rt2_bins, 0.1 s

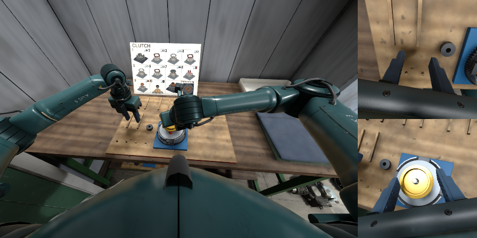R 423 24 133, 55 22 -80, 35 -94 -1, 63. L 467 209 91, 0 -1 -100, -26 -97 1, 42. Base. Head 0 49. Camera 108 0 497, 66 0 -75, 0 -100 0

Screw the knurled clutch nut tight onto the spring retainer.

0 127 113 134 128 128 128 108 128 124 126 128 128 142 158 128 128 128 128 128
